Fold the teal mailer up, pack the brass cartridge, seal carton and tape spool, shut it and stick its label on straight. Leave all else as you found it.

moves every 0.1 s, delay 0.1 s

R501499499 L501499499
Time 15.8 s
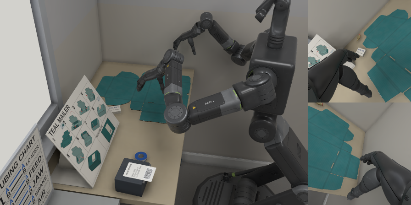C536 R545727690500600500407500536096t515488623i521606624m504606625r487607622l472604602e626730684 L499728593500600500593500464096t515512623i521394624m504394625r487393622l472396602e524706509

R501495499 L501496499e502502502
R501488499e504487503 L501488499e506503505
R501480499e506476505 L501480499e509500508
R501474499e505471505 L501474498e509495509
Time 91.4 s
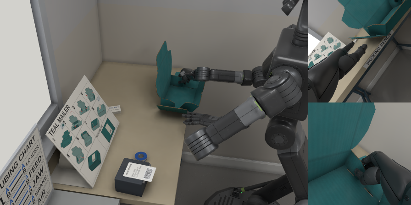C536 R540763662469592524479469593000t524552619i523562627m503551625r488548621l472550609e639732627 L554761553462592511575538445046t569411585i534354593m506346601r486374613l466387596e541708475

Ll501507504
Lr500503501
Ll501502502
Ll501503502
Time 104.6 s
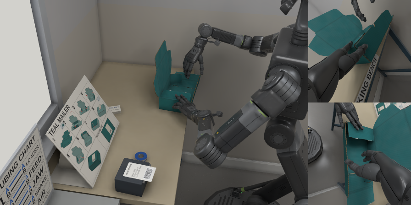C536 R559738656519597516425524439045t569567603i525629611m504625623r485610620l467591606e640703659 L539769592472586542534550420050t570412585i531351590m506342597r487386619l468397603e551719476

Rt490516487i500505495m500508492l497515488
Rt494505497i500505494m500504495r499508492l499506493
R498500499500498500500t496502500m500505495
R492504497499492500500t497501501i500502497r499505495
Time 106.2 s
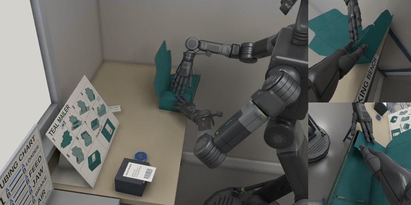C536 R546754642506599512457514411029t555604574i527641600m504654601r482645598l460622585e625709650 L539769592472586542534550420049t570412585i532352590m506343597r487386619l468397603e551719476

R498518491m501499501
R498517490i500503497
R498514490i500502497m500499501
R498508493
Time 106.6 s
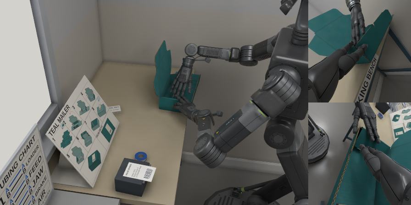C536 R545761638506599512457513411031t555604574i527644597m505655600r482645598l460622585e625712647 L539769592472587541534549420049t570412585i533352590m506343597r487386619l468397603e551719477

Rm500498502
R500501500i500501498
Ri500501498m500498502
Ri500501498
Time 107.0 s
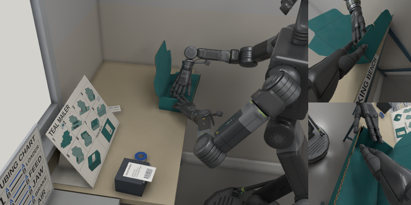C536 R544763637506599512457513411029t555604574i526642599m504653602r482645598l460622585e624713646 L539769592472587541534549420049t570412585i533352590m506343597r487386619l468397603e551719477

Rm501499501 L500506499
Rm501499501 L500505499
L500504499
L501504499
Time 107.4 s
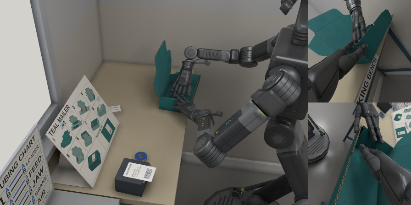C536 R544764637506599512457514411028t555604574i526641600m504652603r482645598l460622585e625713646 L539769592472587541534549420049t570412585i533352591m506343598r487386619l468397603e550718477

L501504499
hold
hold
R500504499m501500500
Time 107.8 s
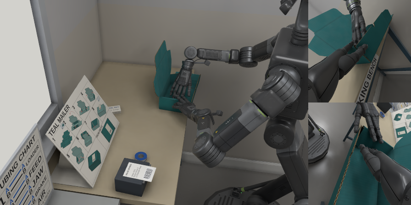C536 R544764637506599512457514411027t555604574i526641600m504651604r482645598l460622585e625713646 L539768592472587541534548419049t570412586i533353592m506343598r487387619l468397603e550718477

R499508498 L501503499
R499510497m500501500
R499508496 Lr500499500
R499505493m500502498 Lr499498500
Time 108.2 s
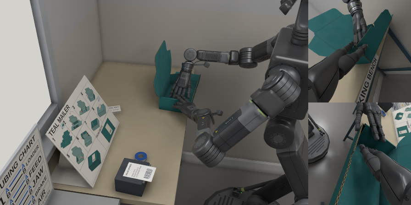C536 R544767636506599512457514411028t555604574i526641600m505652603r482645598l460622585e624714645 L539768592472587540534548419048t570412586i533353593m506344599r487387619l468397603e550718477

R498502490m500502498 L500503499
R497501489m500502497 Lr500497500
R497500489m500503497
R497498489 L501503499r502496499
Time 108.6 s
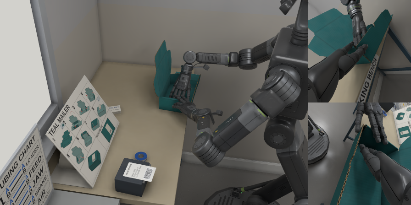C536 R543768633506599513457514411028t555604574i526641600m504652603r482645598l460622585e623715644 L539768592472587540534548419048t570412586i533354593m506344599r486386620l468397603e550718477

R497497489
R497497489m501503496 L501502499
R497498487m501506492
R496498486m501507491 L501503500
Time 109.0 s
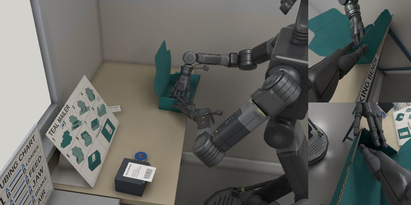C536 R542767629506599513456514411026t555604574i526641600m503648608r482645598l460622585e623715643 L539768592472587540534548419048t570412586i533354593m506344599r486387621l468397603e550718477

R496497486i501502497m502509490 Lr502496497
R498498488m503510489 L502502501r504494495
Ri502504494m504512487 Lr508494495
Ri502505493m504513485 Lr510492494
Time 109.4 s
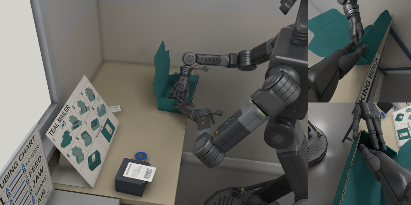C536 R541767627506599513456514412023t555604574i525638603m502645610r482645598l460622585e622716642 L538768591472587540535548420047t570412586i533354594m506344600r484389619l468397603e550718476

R499499494i502506492m504514484 Lr510490495
R499499494499498500500i502506491m505514484 Lr510491496
Ri502506491 L504505503
Ri502506490m505514484 L504509503
Ri502506490m505515483 L504513503r503499501
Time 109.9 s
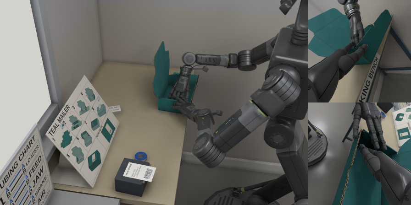C536 R541767627506599513456514412024t555604574i526639602m503646609r482645598l460622585e622716642 L538768591471587540536548420048t570412585i534354593m506344600r485388618l468397603e550718476

Rm506515482 L504515503r505503503
Ri502505492m506515481 L504517502r507506504
R498498492i503506491m506516479 L503518502r510503502
Ri502506493m507516478 L503519501r509496499
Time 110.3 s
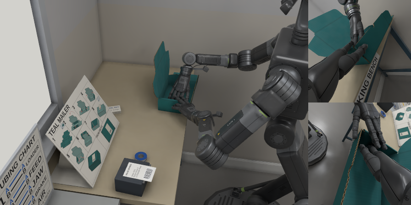C536 R541767627507599513455515412025t555604574i526641597m503647608r482645598l460622585e622716642 L538769591471586542535551421050t570412585i532351589m505343598r485392622l468397603e553720476

Rm507517477 L504520501r509487495
Ri502506494m507517476 L504520501
Rm507518476 L504521501
Ri502505495m508518475 L504521502r500490495
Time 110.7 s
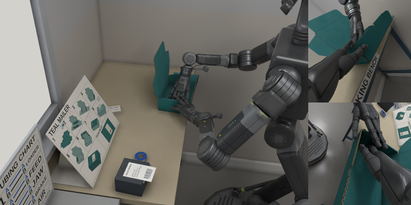C536 R542767627507599514455515412026t555604574i526642596m503648606r482645598l460622585e622716642 L538770591470585544535552422051t570412585i532349586m506341595r487393623l468397603e554721475

L504522502
Ri503505495m508517475 Lr500489495
Rm508517474 L503522501r502484493
Ri503505496 L503523501r504484493
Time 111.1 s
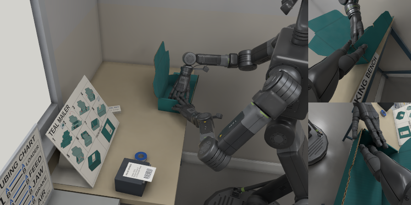C536 R542767628507599514455516412027t555604574i527643595m503650606r482645598l460622585e622716642 L538770592470584545535553423052t569411586i531348584m504340594r485393621l468397603e555722475

R499500500500500500500i502504496m508517475 L499500500500500500500r506484493
Ri502504496m508517476 Lr508484493
Ri500501499m506513479 Lt499499500r510484493
Ri499497503m504511481 Lt496497500r510485493
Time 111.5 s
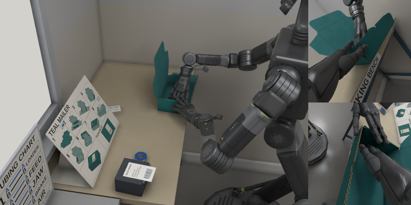C536 R542768629508599515453517413033t555604574i529647592m507657597r482645598l460622585e623716642 L538770591470583547536556425050t570412586i534352590m506343598r486390620l468397603e557723473

R499497495i498498503m504510483 L503503503i500503505m500502503r510485492
Ri499498503m503509484 L504505503496503500500
L508512502493504499500t497498500i500503504m500502503
Ri500499500m503509484 L512517500490505498500r510486493
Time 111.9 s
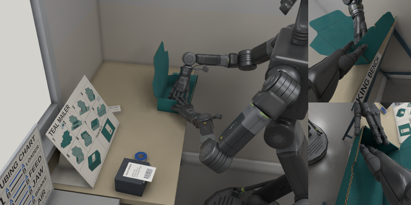C536 R542768629508599515453517413032t555604574i527645595m507657598r482645598l460622585e622715642 L537770591469584546536555424048t569411586i534352591m506343597r486389619l468397603e556723474

Ri500501499m503510483 L512517500491505497500t500501500i501504506m500503504r510489495
Rm503510484 Lr510494498
Rm502510485 L510517502r510498500
Rm502510487
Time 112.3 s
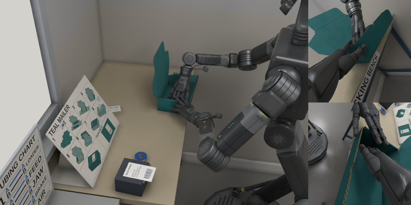C536 R542767629508599515453517413031t555604574i527644596m506655598r482645598l460622585e622715642 L538770590471586543537551422052t569411585i532349585m505340593r485385618l468397603e554721474

Rm502509488 Lm501505508r503501501
R498499495m502509488 L510520502r504501501
R498500495m502508489 Lr506501501
R498501494m502507489 L509520501r509499499
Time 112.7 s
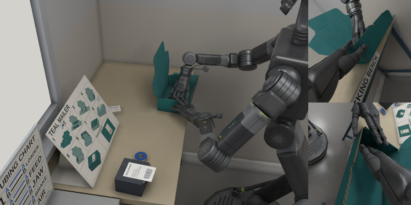C536 R542767629508599515453517413031t555604574i527645595m505655600r482645598l460622585e622716642 L538770590471585543536552423052t569412585i530349585m504341595r484387620l468397603e555722475

R498502495 Lr510498498
R498503495m502508489 Lr510497497
R499503495m501509489 L509520501r510496497
R499503494m501508490 Lr510495498
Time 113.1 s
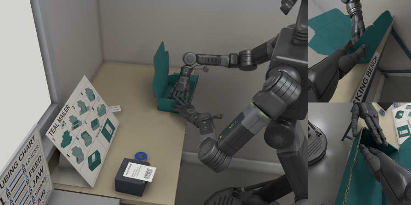C536 R542768628507599514453515413031t555604574i527645595m505654601r482645598l460622585e623716642 L538771590471585544536552423052t569412585i530348584m504341594r484387619l468397603e555722474

R498503494m501508488 L509520501
R498503495m501509487 Lr510497499
Rm502508488 Lr510496499
Lr510497499
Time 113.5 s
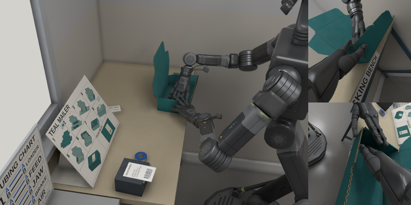C536 R542768628506599513453514413030t555604574i527645595m504653602r482645598l460622585e623716642 L538771590471585544536552423052t569412585i530348584m504340594r484387619l468397603e555722474

R498502495m502508489 Lr510496499
Rm502509489 Lr510496498
R499502497 Lr510495497
R499503498
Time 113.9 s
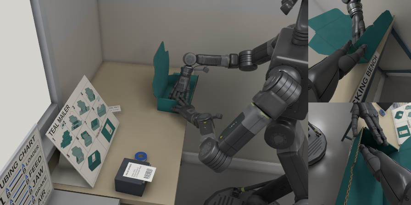C536 R542768628506599513453514413030t555604574i527645595m504653602r482645598l460622585e623716642 L538771590471585544537552423052t569412585i531348584m504340594r484387620l468397603e555722474

R499502499m502507490 Lr510494496
Lr510494496
R499501499m502505492
Rm502505493 Lr510493496
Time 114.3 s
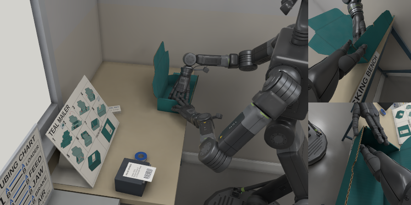C536 R542769629507599513454515413031t555604574i527645595m504655600r482645598l460622585e623716642 L538771590471585544537552423053t569412585i531347583m504340593r484386619l468397603e555722474

Rm503504494 Lr510493497
L509520501r510494498
Rm502506491 Lr510496499
Lr510495498
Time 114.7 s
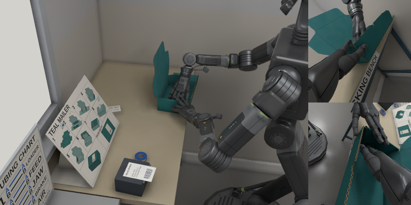C536 R542769629507599513454515413031t555604574i527645595m504655600r482645598l460622585e623716642 L538771590471585544536552423053t569412585i531347583m504340593r484386619l468397603e555722474

R499502499 L509521502r510495498
Rm503505493 L509522502
R499501499 L509523502r510495497
Rm503504495 L509524502
Lr510495496
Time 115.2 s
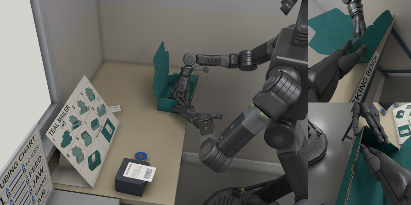C536 R542769629507599514454515413032t555604574i527645595m504656599r482645598l460622585e623716642 L538771590470585544537553423053t569412585i531347583m504340593r485386620l468397603e556723475

Lr510494496
Rm503503495 L509524501
Rm502503496 Lr510495498
L509524501r510497500
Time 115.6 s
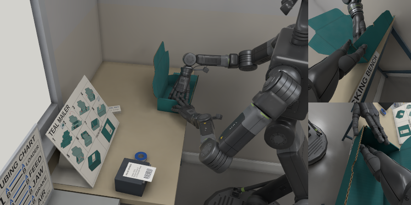C536 R542769629507599513454515413031t555604574i527645595m504655600r482645598l460622585e623716642 L538771590471585545536553423053t569412585i531347582m504339592r485386618l468397603e556723474

Lr510500501
Rm503503496 Lr510500501
Rm503502496
Lr510499499
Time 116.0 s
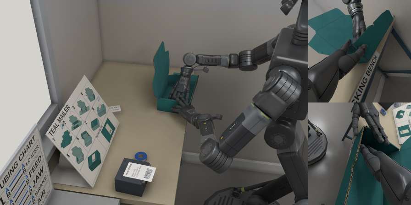C536 R542769629507599514454515413031t555604574i527645595m504655600r482645598l460622585e623716642 L538771590470585544536553423053t569412585i531347582m504339592r485387620l468397603e556723474

R500501502 Lr510498497
R502500509 Lr510496496
R505499517 L510524501r510496496
R506498521m501500500 Lr509494496
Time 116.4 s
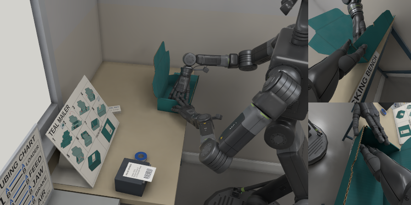C536 R542769630507599514454515412031t555604574i527645595m506655599r482645598l460622585e623716643 L538771591471585545536553423054t569412585i531346581m505339592r487388619l468397603e556723475

R505498520m499500500 Lr504493497
R502499512m498498504 Lr501493498
R500500505m498498504 Lr499495499
Lr497496500
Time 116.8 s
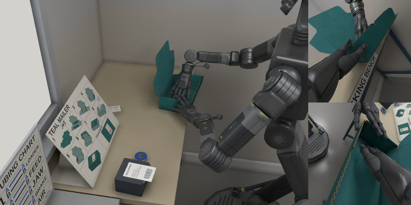C536 R544768636507599514455516412032t555604574i527645595m506656599r482645598l460622585e624714645 L539771591472585545535553422054t569412585i531346580m506339591r489387619l468397603e556723475

Rm499499501 Lr495497500
Rm500499500 Lr495496499
L504524497
R499501502 Lr501500500
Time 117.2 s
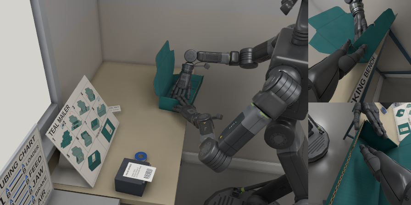C536 R544768637507599514455516412030t555604574i527645595m504653602r482645598l460622585e624714645 L539771591473585545534553422054t569412585i530346581m504339591r484384619l468397603e556722475

Lr503502500
R499501502 Lr503503501
Lr505503500
Lr506503500
Lr506503500
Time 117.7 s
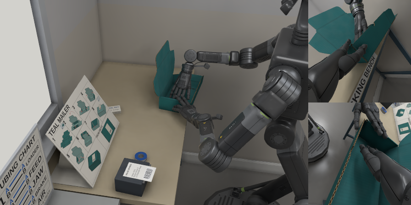C536 R544768637507599514455516412030t555604574i527645595m505653602r482645598l460622585e624714645 L539771591473585546534553422054t569412585i530346580m504339591r486386619l468397603e556722475

R500500496499501500500 Lr504500500
R502500489499503500500 Lr502497500
R502500486499503500500 Lr499496500
R500501487499502500500 Lr497495499
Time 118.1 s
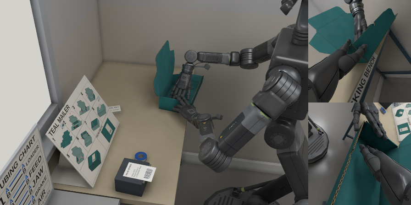C536 R545768634507599513453515413030t555604574i527645595m505653602r482645598l460622585e625715645 L539771591472585545534553422054t569412585i530346581m505339591r489389620l468397603e556722475

R497501489 Lr495491497
R495500491499500500500 Lr495490496
R495499491 Lr497492495
R496499491 Lr502496496
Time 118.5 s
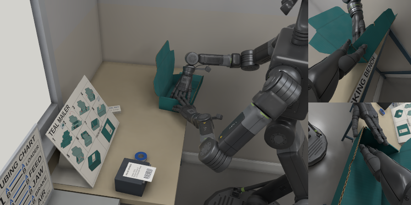C536 R544768629507599512451514414030t555604574i527645595m505652603r482645598l460622585e625716643 L540771591473585545534553422054t569412585i530346581m505339591r483383619l468397603e556722475

R496499491i499500500 Lr507497497
Ri500501499m500505495 Lr510504500
Rm500507494 Lr510508503
Ri501502496m500508492 Lr510511505
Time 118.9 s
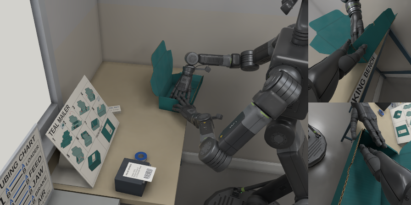C536 R544767628507599512451514414026t555604574i526642600m504647608r482645598l460622585e625716643 L539771592473585545534552422054t569412585i531346581m505339592r484382616l468397603e555722475

Ri501503496m500507493 Lt501501500r509506504
Rm500507492 Lt503507500r506506503
Rm501509491 Lr503499501
Ri501504494m501510489 Lt504508500r499491497
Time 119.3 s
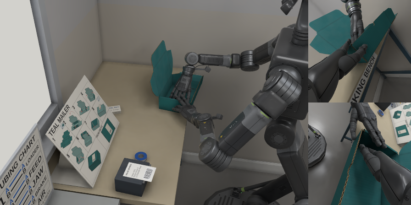C536 R544767628507599511451513414025t555604574i526641601m504647609r482645598l460622585e625717643 L539771592472585545534552422056t570413585i531346581m505339592r491393622l468397603e556722475

Ri501504494m501511488 Lt505509500r494485494
Ri501504493m501511487 Lt504508500r490487495
Ri501504493m501511486 Lt501505499r491489494
Ri501505492m501513484 Lt500501499r496492494
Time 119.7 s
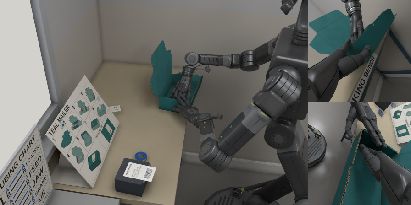C536 R544767628507599512451514414026t555604574i527641600m504648609r482645598l460622585e625717643 L540771592473585545534552422066t575424585i531346581m504339592r484386620l468397603e556722475

Ri501505491m501513483 Lr503494495
Ri501506490 Lr510499499
Ri501506489m500512483 Lt499500500r511504502
Ri501507488 Lr511506505
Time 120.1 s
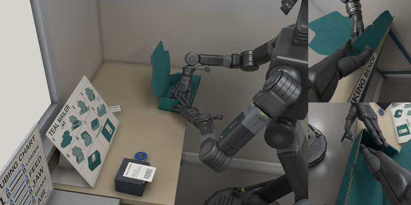C536 R544768628508599512451515414028t555604574i527643598m504650606r482645598l460622585e625717643 L539771591472585545534553422067t575425584i531346581m504339592r480382616l468397603e556723475

Ri501507487m501512483 Lr511505504
Ri501503492m501512482 Lr510506504
Ri501505492m501512482 L505520496493502499500t499500499r510506502
R496499495i501504494m501512482 L505513493t499499499r510503500
